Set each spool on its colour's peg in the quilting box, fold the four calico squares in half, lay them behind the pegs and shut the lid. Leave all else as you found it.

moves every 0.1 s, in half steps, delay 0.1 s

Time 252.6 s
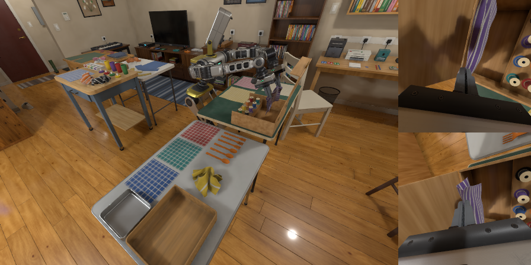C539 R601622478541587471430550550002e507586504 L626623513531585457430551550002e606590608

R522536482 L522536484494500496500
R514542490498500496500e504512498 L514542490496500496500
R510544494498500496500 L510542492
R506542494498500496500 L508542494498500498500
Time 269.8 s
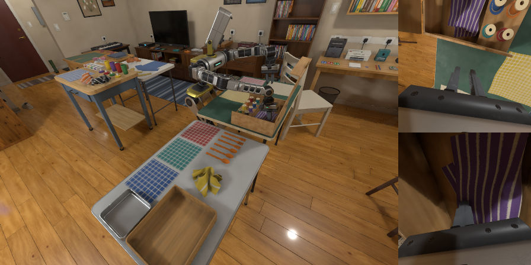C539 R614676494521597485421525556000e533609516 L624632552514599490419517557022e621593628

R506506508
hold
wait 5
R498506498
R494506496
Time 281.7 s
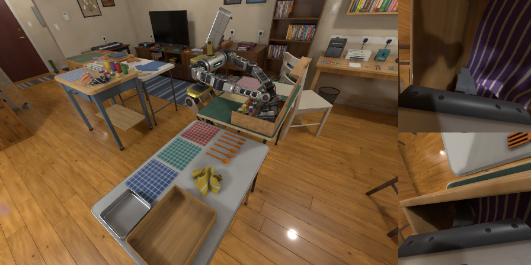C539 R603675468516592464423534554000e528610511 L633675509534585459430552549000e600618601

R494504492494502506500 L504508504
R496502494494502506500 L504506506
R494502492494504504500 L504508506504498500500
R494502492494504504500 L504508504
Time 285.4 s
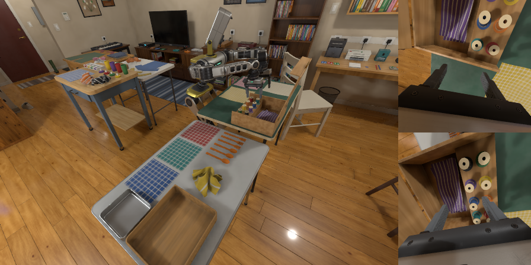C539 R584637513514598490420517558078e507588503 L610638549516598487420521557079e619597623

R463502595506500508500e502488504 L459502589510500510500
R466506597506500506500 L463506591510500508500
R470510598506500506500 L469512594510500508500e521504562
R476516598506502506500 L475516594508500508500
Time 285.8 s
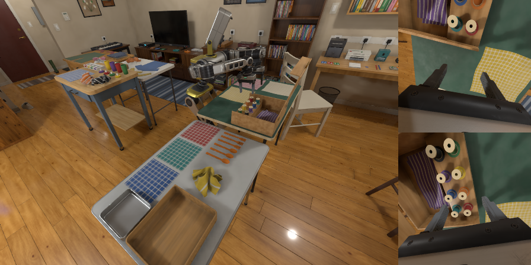C539 R577638533510599493419512558078e507585504 L602638568510599493419513558079e624598635

R483524596504502506500 L481522596506500508500
R487530596504500506500 L485530596506500508500
R491532596506500506500 L489532596506500506500
R491534596506500506500 L491534596506502506500
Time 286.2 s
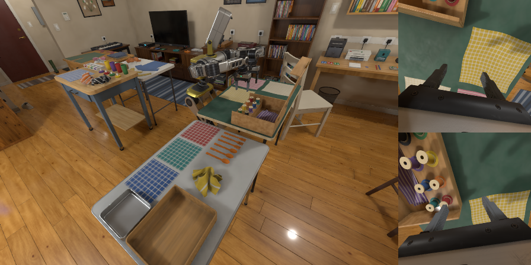C539 R573644554505600496420507559078e515584508 L598644588505600496419507558079e628601651

R491534594506500506500 L491536596504502506500
R491538590504500506500 L491540590504500506500
R491544582504500506500e555510539 L491544582506500506500
R491554566 L489554566
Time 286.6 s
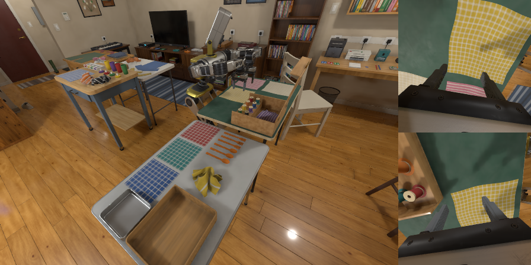C539 R571651573500600499420501559078e528586515 L596652608502600499419502559079e628606670

R489560550 L489560550502500502500
R489564536 L489564536
R490564528 L490564528
R492554520 L492554520e492514522
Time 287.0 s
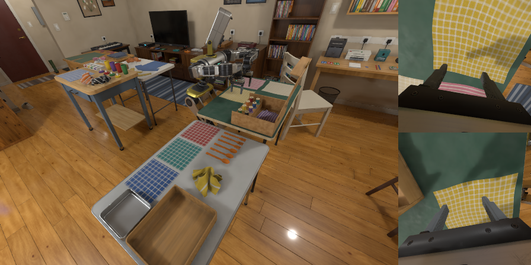C539 R569664583499600500420500559078e537591521 L594665618500600500419500559079e625612682

R494540514 L494540516
R498522508 L498520508
hold
L500500500
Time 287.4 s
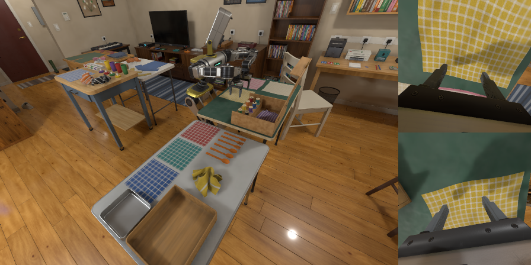C539 R568672586499600500420500559078e540596523 L593672621500600500419500559079e623614686

hold
R500500500 L500502500
R500510500 L502510500
R500520500 L502522498500502500500
R500526500 L502526498
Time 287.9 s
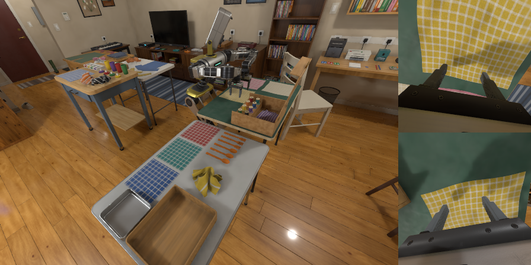C539 R568673586500600500420500559078e540596523 L593673621500600500419500559079e623615686

R500524500500502498500 L502524498
R500514500 L502514500500502500500
L500504500
hold
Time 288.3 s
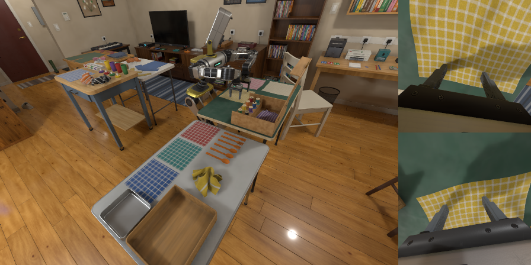C539 R568677586501600500420501560078e541599523 L593677620500600500420500560079e623617686

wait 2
R500502500
L500504500
R500504500 L500506500
R500504500 L500508500
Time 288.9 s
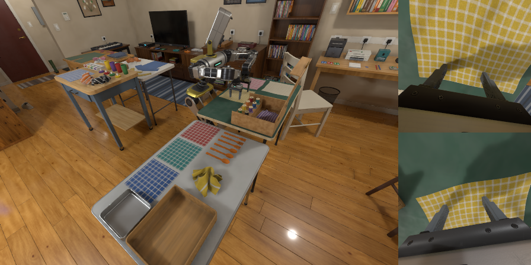C539 R568677586501600500420501560078e541599524 L593678620500600500420500560079e623617686

R500504500 L500506500
L500508500
R500504500
R500504500
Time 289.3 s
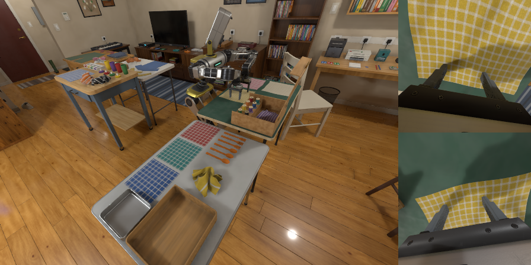C539 R568678586501600500420501560078e541599524 L593678620500600500420500560079e623617686

R500504500500500500492 L500508500500500502492
hold
hold
R502504498500500500497
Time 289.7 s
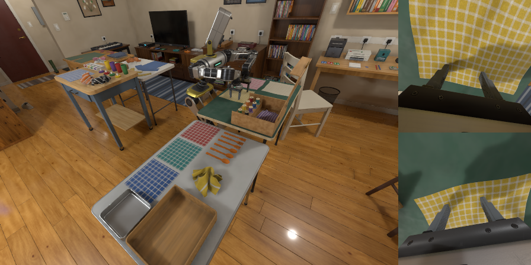C539 R568678586500600500420500560071e541599524 L594678620500600500420500560071e623617686

hold
hold
R502506498500500500494 L498506500500500500490
hold
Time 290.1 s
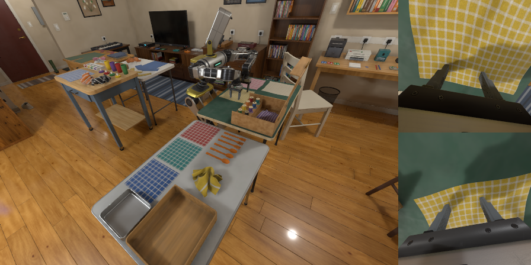C539 R568678586500600500420500560062e541599524 L594678620500600500420500560071e623617686

L500508500
hold
R502504498500500500492 L500506500500498502493
hold
R502506498500500500492 L500508500500500500491
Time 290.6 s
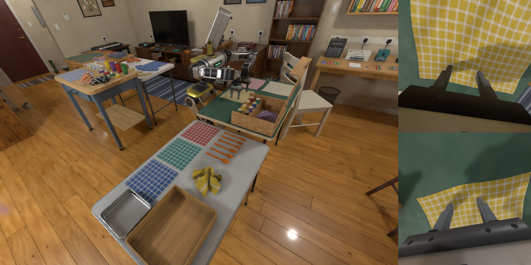C539 R568678586500600500420500560055e541600524 L593678620500600500420500560055e623617686

hold
R500506498500500500490 L500508502500500502492
hold
R500506500500500500493 L500506502500500500490
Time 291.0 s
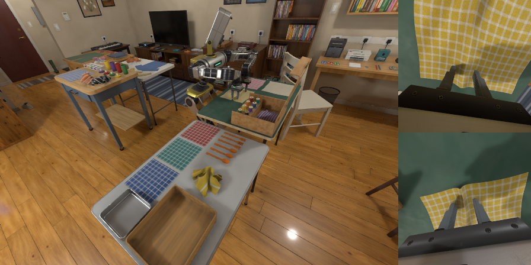C539 R568678586500600500420500560038e541600523 L593678620500600500420500560040e623617686

hold
R500506498500500500490 L500508502500500500493
hold
R500504498500500500493 L502508500500500500490
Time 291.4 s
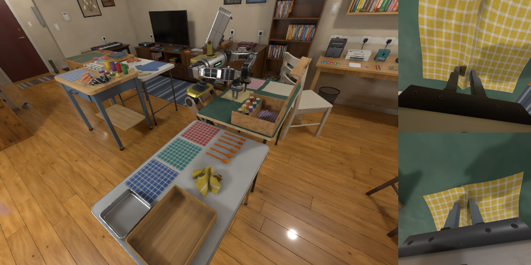C539 R568678586500600500420500560023e541600523 L593678620500600500420500560025e623617686

R500506498
R500506498500500500492 L502506500500498500493
hold
R498506500500500500495 L502508500500500500495
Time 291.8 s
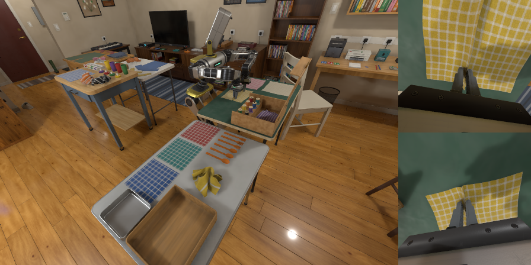C539 R568678586501600500420500560007e541600523 L593678620500600500420500560009e623617686

hold
hold
R500506500500500502500
hold
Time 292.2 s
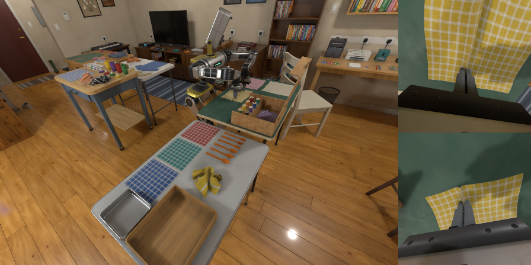C539 R568678586501600500420501560002e541599523 L593678620500600500420500560002e623617686

hold
L500506500
hold
hold
L500508500
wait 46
R502494498 L504496500500500502500
R504482496 L506484498
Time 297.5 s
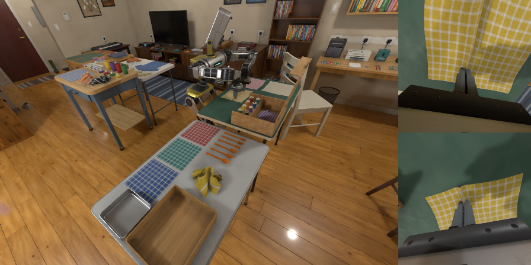C539 R568678586500600500420500560002e541600524 L593678620500600500420500560002e623617686

R504472494 L506474496
R504470494 L506470496
R506470494 L506470496
R506468494 L508468496500498500500
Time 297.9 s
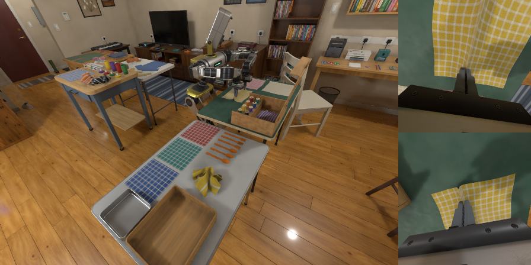C539 R569672585500600500420500560002e540597523 L595673619500600500420500560002e623616686

R506462494 L508462496
R506456494 L508458496
R506454494 L506456494
R506456494 L506456494
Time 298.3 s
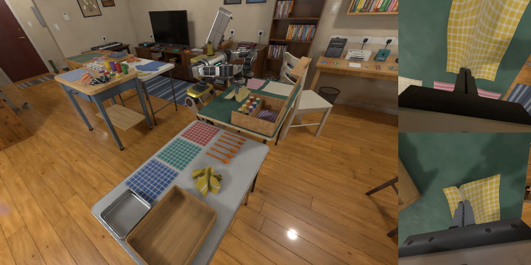C539 R571664584500600500420500560002e538593522 L596664618500600500419500559002e624612686

R506456494 L508454496
R506454494 L508454496
R506454494 L508456494
R506456492 L508456494
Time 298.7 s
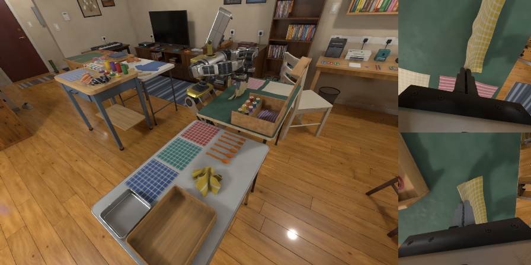C539 R572654583500600500420500560002e536588521 L597654617500600499419500559002e624609684

R508456494 L508456496
R506458494 L506458496
R504474496 L504474498
hold
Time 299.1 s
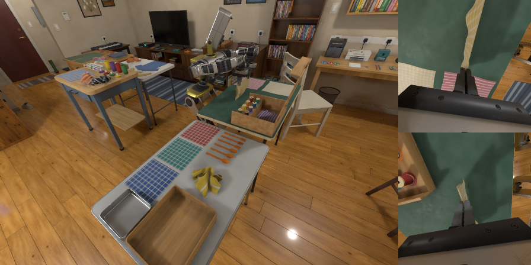C539 R573645582500600500420500560002e534584521 L599645616499600499420500559002e625605682

hold
hold
hold
hold
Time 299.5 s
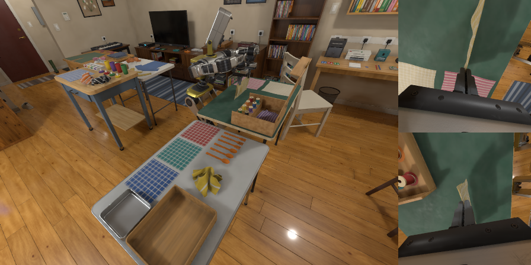C539 R573645582500600500420500560002e534584521 L599645616499600500420500559002e625605682

hold
hold
hold
hold
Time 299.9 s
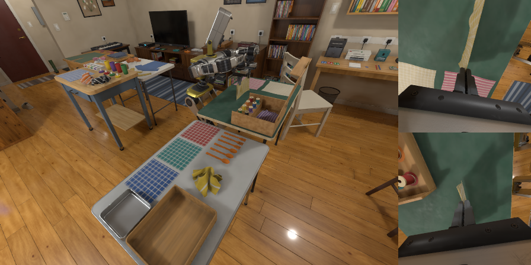C539 R573645582500600500420500560002e534584521 L599645616499600500420500559002e625605682

hold
hold
hold
hold
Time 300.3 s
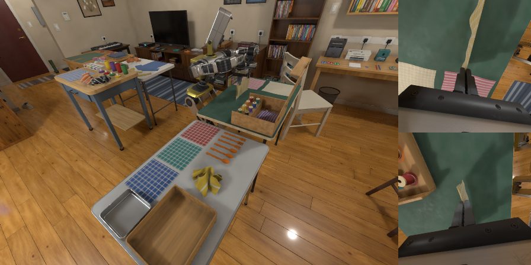C539 R573645582500600500420500560002e534584521 L599645616499600500420500559002e625605682

hold
hold
hold
hold
